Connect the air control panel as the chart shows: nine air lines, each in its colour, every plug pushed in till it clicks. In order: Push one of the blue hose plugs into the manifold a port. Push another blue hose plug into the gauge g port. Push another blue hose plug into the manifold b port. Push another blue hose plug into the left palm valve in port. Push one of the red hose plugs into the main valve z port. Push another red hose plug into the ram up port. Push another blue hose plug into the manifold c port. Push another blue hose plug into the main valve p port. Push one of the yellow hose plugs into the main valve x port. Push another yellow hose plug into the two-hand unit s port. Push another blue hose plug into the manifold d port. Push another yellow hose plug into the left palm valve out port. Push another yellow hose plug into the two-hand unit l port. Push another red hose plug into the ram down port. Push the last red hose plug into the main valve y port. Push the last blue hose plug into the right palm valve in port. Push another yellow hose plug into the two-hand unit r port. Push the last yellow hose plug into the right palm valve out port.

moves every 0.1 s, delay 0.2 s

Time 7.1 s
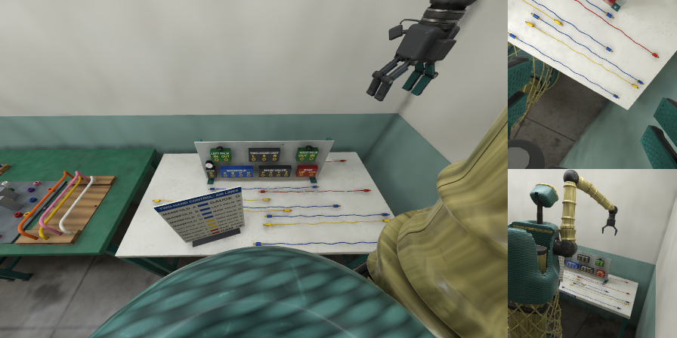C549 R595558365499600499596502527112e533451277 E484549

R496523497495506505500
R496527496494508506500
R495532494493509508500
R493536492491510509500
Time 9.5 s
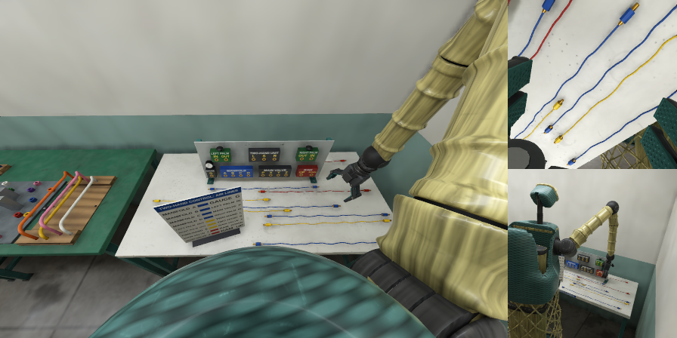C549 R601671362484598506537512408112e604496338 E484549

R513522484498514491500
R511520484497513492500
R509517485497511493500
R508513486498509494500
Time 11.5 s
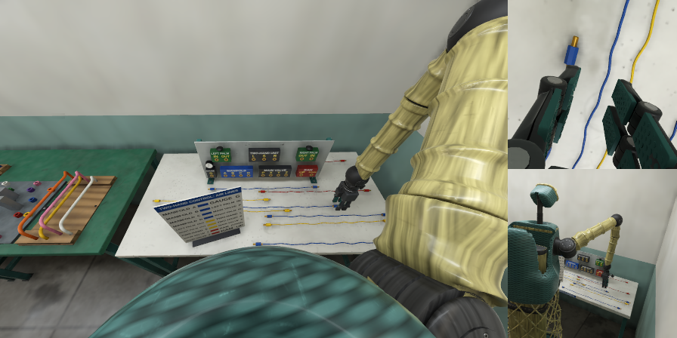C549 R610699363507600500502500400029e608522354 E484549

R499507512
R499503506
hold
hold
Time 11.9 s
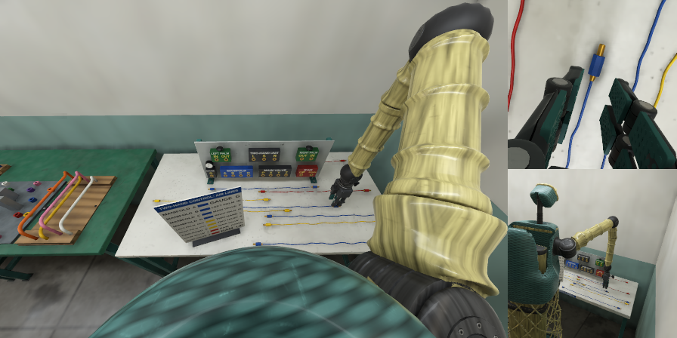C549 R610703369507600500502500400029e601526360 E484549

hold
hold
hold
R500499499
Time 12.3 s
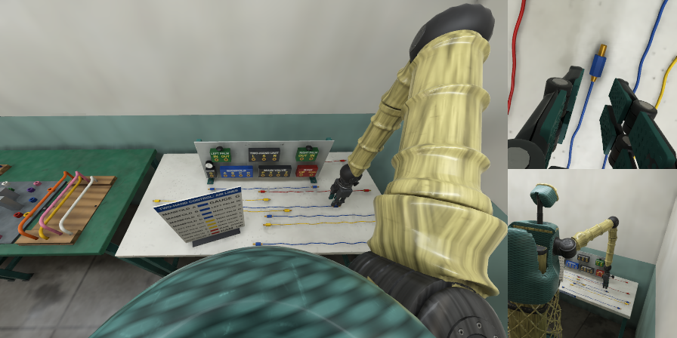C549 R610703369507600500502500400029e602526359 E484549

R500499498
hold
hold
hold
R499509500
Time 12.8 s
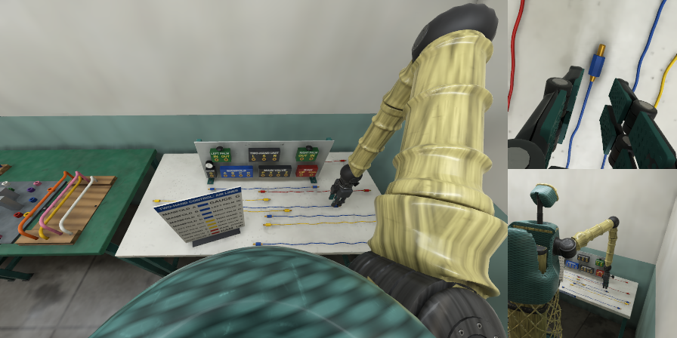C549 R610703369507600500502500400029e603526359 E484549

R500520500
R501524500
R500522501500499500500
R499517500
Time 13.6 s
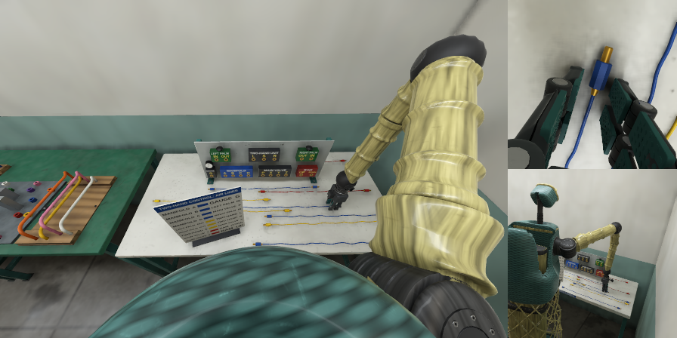C549 R610716369507600500503500400029e612539360 E484549

R499499500500500500470
R499499500
hold
hold
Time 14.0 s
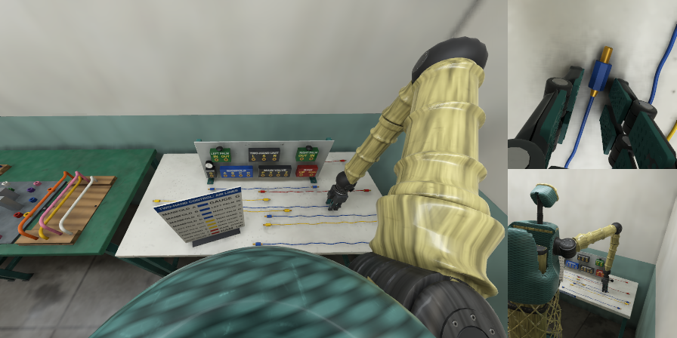C549 R609716369507600500503500400023e612539360 E484549

hold
hold
hold
hold
R499499500
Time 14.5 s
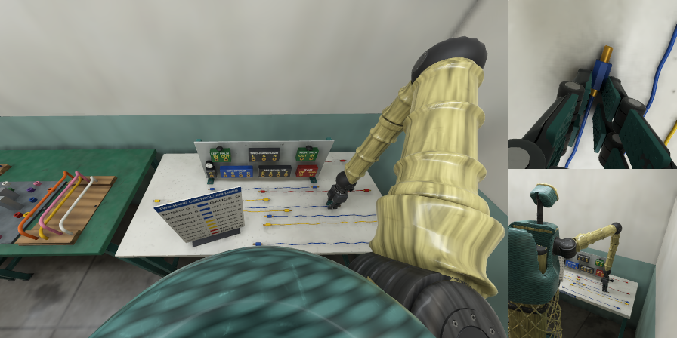C549 R610716369507600500503500400014e612539360 E484549

hold
R499500500
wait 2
R498489500
R494479500
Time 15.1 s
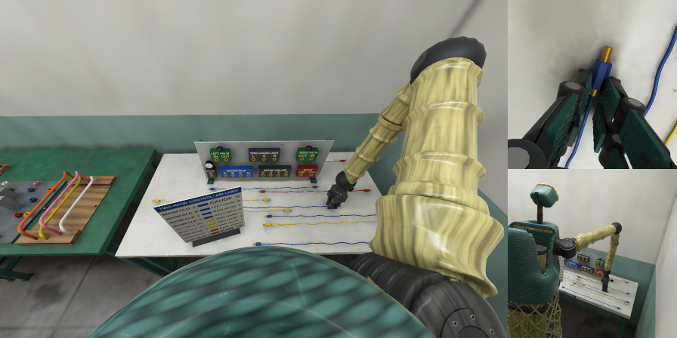C549 R609716369507600500503500400014e612539360 E484549

R479474501
R464475502
R454481502
R449488502e473490507
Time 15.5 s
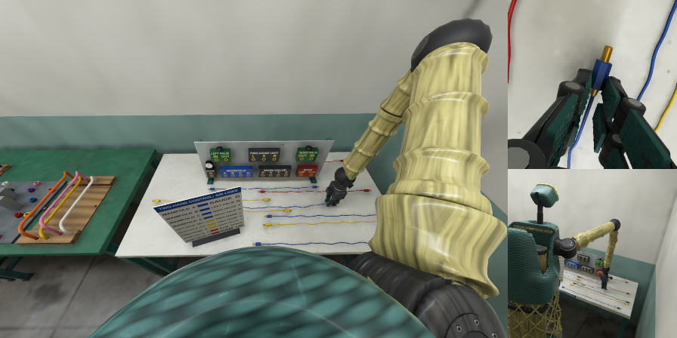C549 R601706370507600501503500400014e603529360 E484549

R448491504e474493507
R447492504
R447492503
R446491503
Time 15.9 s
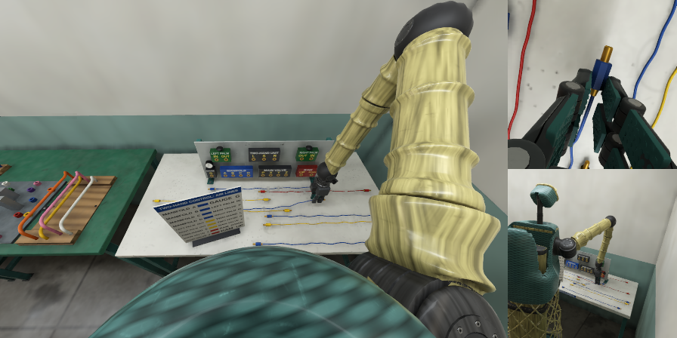C549 R578701371507600500503500400014e590525363 E484549

R447492503
R448493503
R449493503e464495504
R452492503
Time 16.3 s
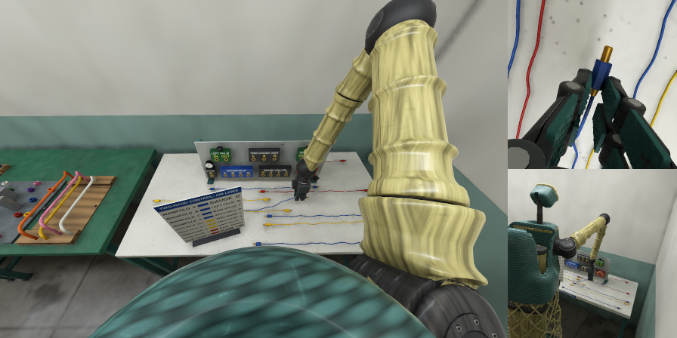C549 R555698372507600500503500400014e573522367 E484549

R460493502500496500500
R466494502500490500500
R467495502500486501500
R467495503500483501500
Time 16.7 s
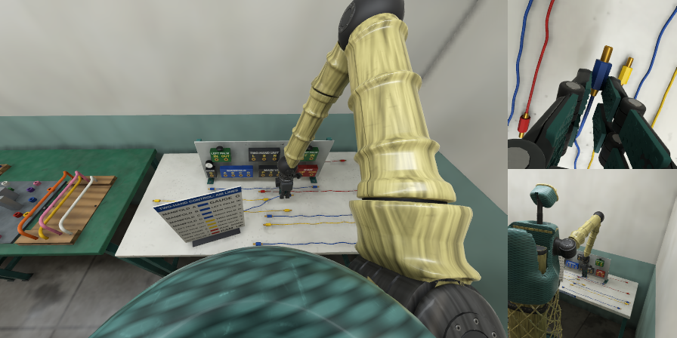C549 R537695373508600501510500401014e559520368 E484549

R467495502500482500500
R467495502500482500500
R467495502500482501500e477497498
R467495502500482501500e479498498
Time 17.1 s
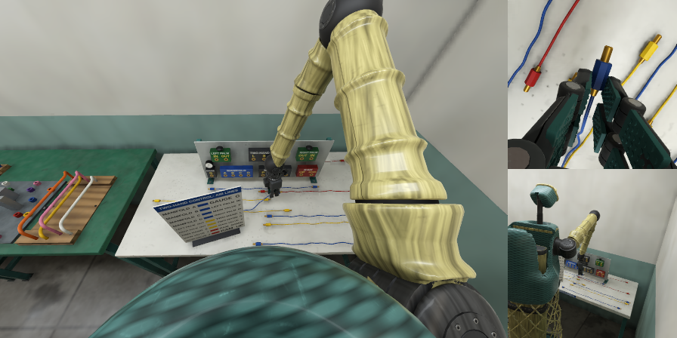C549 R522693374507600502536500407014e548519367 E484549

R467495502500482500500
R467495502500482500500
R467495502500482500500
R467495502500482500500
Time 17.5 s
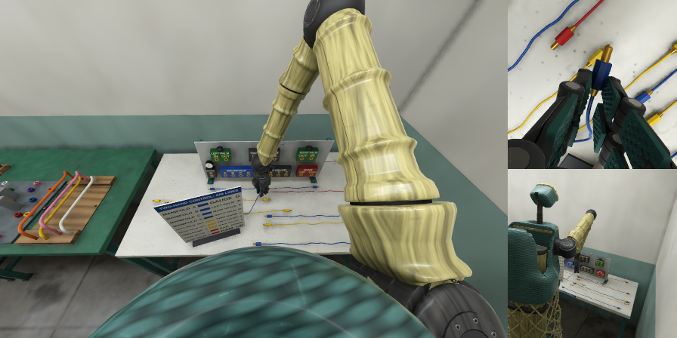C549 R507691375506600504561500421014e540519366 E484549

R466495502500482501500
R466495502500482501500
R467495502500482500500e488503500
R466495502500482500500
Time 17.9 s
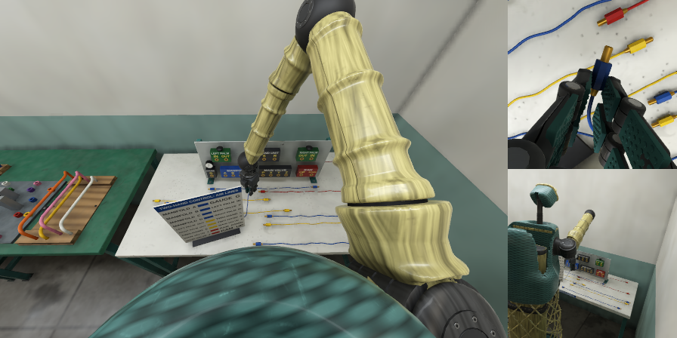C549 R492689376504600505581500441014e536520367 E484549

R466495502500482501500
R467495502500483501500
R467496502500482500500
R466498502500482500500
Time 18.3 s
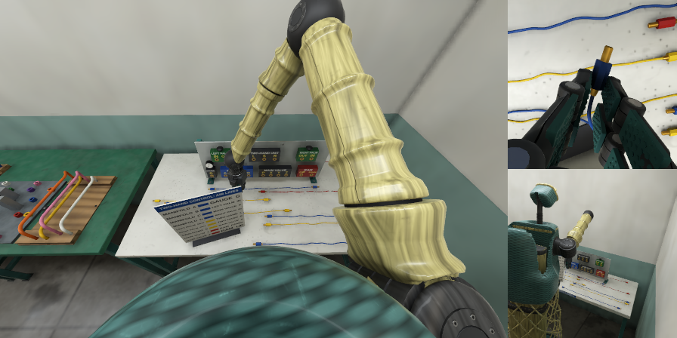C549 R478687377503600506594500465014e533523368 E484549

R467501503500483501500e487511502
R471506504501484501500e486513503
R479512504501486501500e490517505
R487515504500489500500e492517505
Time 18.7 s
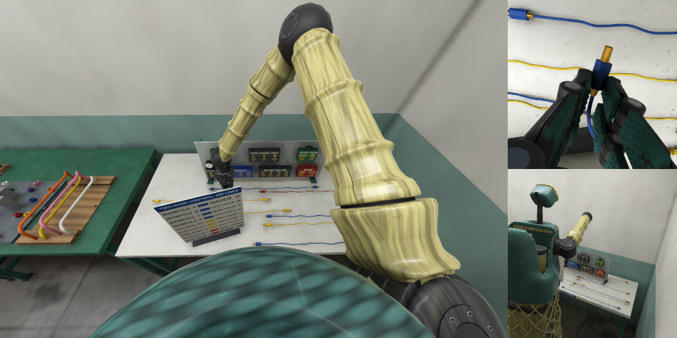C549 R463687378501600507600500491014e528528369 E484549

R494515503500494500500
R498511503
R499506501
hold
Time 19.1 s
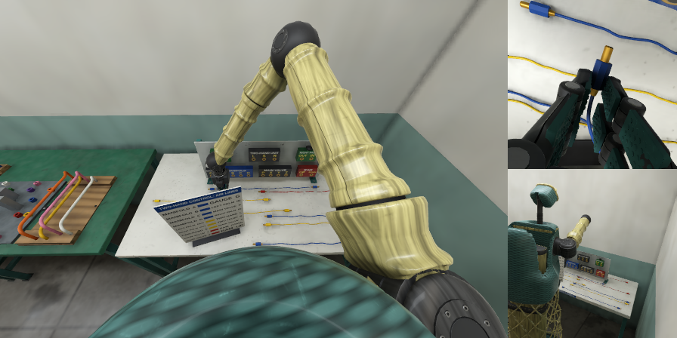C549 R460694380500600507600500502014e525535371 E484549

R500500500500499500500
hold
hold
hold
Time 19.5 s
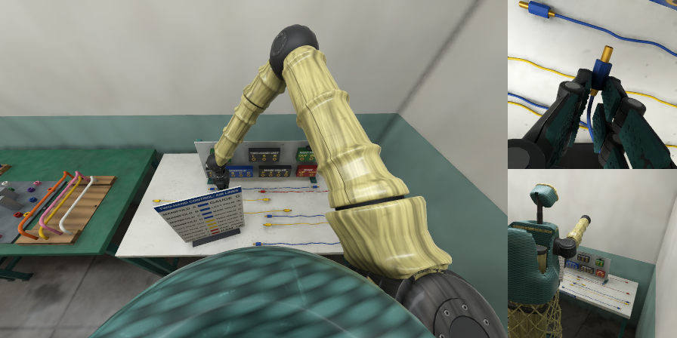C549 R459694380500600507600500503014e525535371 E484549

R500499499
R501499499
hold
hold
hold
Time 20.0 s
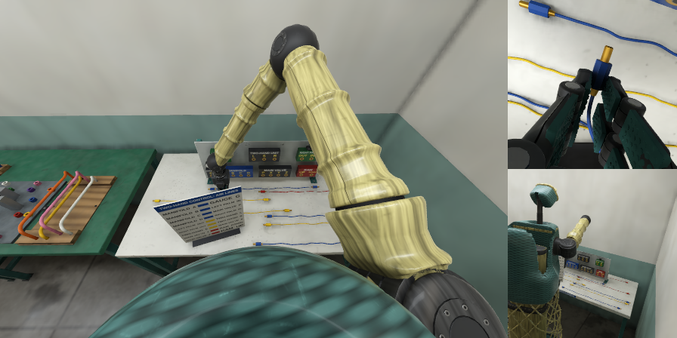C549 R460694380500600507600500503014e525535371 E484549

R498498506
R497497513499500500500
R497496516
R498497517
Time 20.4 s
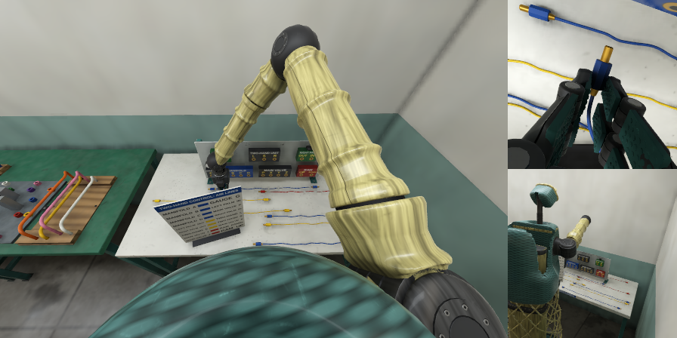C549 R459693383500600506600500503014e527536372 E484549

R498498514
R498499512
R499499510
R500500508
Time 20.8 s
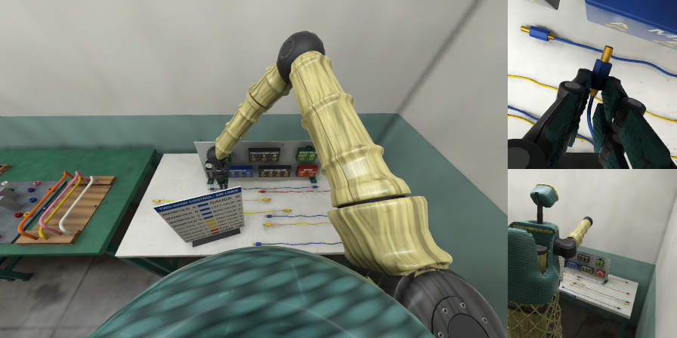C549 R458692389500600506600500503014e531539374 E484549

R501500507
R500500506
R499500505
R499499505
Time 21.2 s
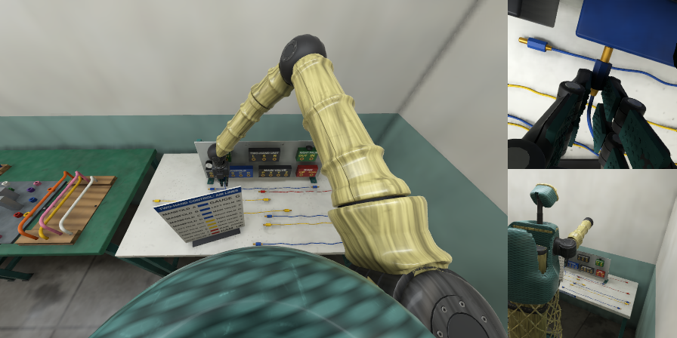C549 R458692392500600506600500503014e532541374 E484549

R500499504501500500500e497498499
Re497498499
hold
hold
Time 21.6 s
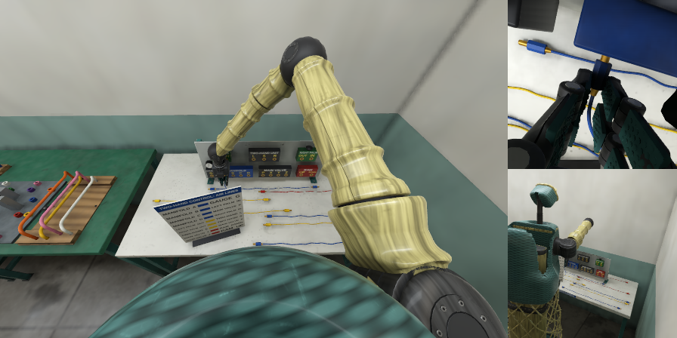C549 R458692393500600505600500502014e532541375 E484549

R499499503504500500500
R499500503507500500500
R499499502508501500500
R499498501508500500500
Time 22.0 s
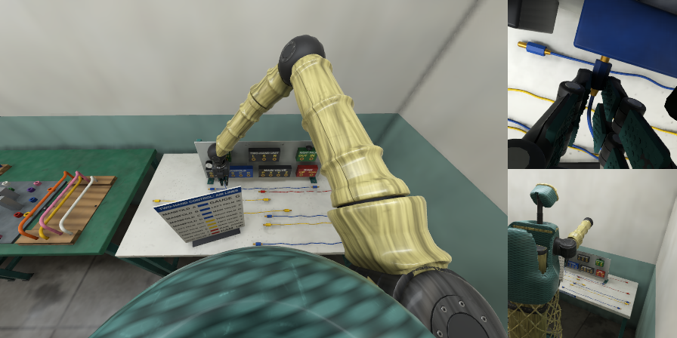C549 R458693393500600509600500502014e529539373 E484549

R499497502
R499497504e494495497
R499498507e497497498
R499498509
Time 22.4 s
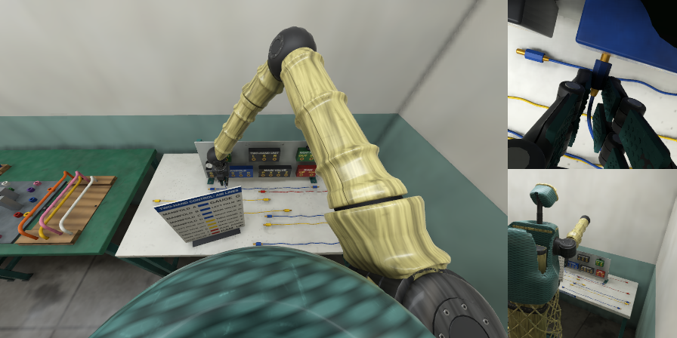C549 R458693394500599515600500502014e524536371 E484549

R499498511
R499498512
R499498510
hold
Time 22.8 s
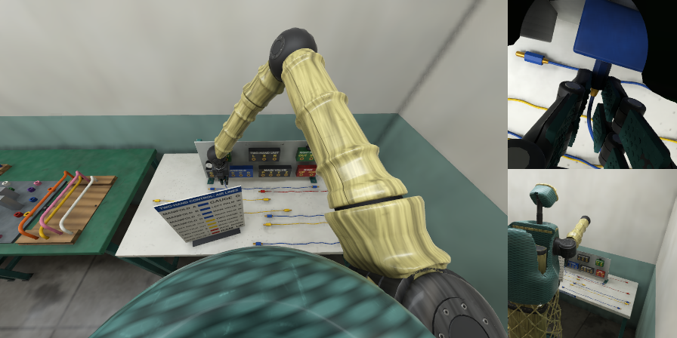C549 R458693396500599514600499502014e525537372 E484549

R499498505503500501500
R499498502
R499498500
R499498499
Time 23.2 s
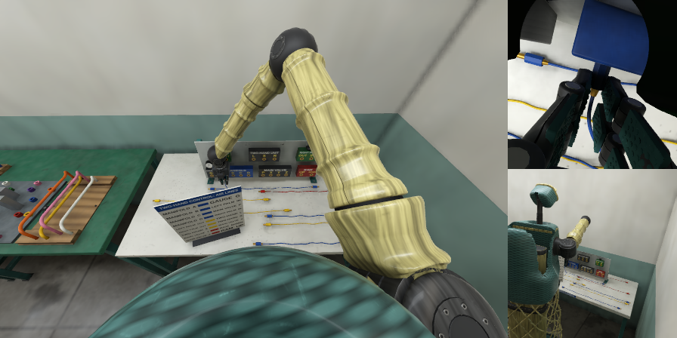C549 R458693395500599515600500502014e524536371 E484549

hold
R499498498
hold
hold
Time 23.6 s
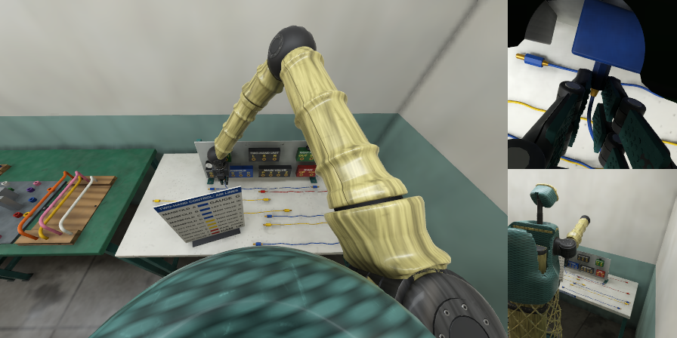C549 R458693395500599516600500502014e523536371 E484549

R499498498500500500516
hold
hold
hold
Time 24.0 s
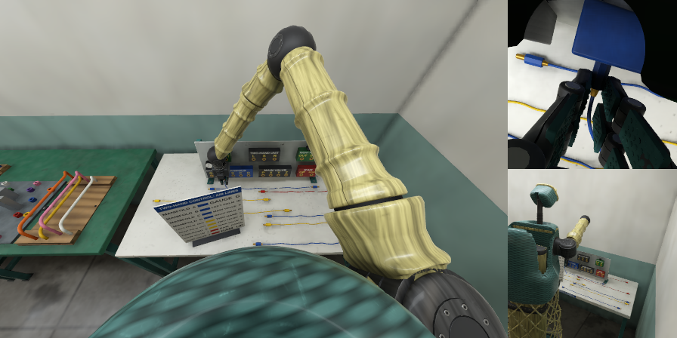C549 R458693395500599516600500502026e523536371 E484549

R500495498
R499487494
R492483489500498500500
R483486485500494500500
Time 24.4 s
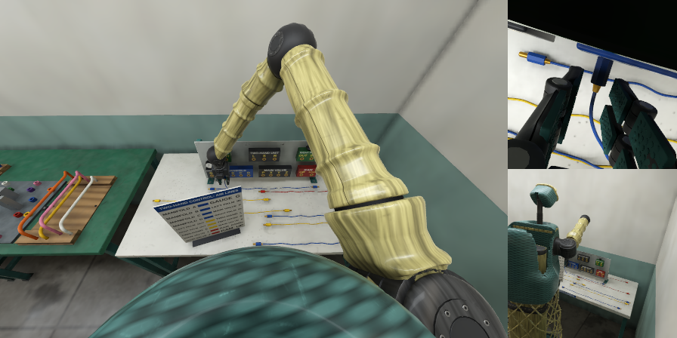C549 R458690393499599516600500502030e524533370 E484549

R476492486499490500500
R471498487499486499500e488505499
R468502488499484499500e484509499
R466504489499483500500e486514501
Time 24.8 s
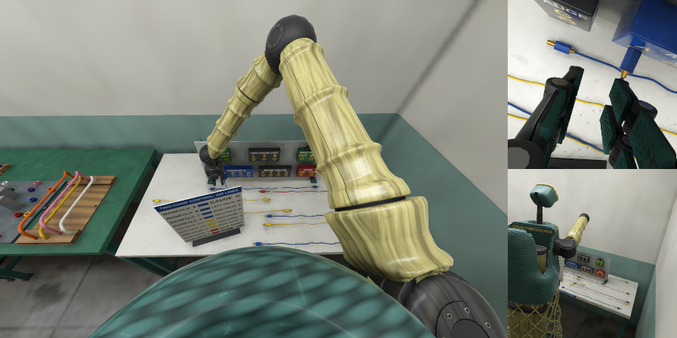C549 R448686387498599515599500517030e520532369 E484549

R466506489499482500500e488518503
R467506490499482500500e487517502
R467507490499482500500e486520502
R466506490499482500500e485520501
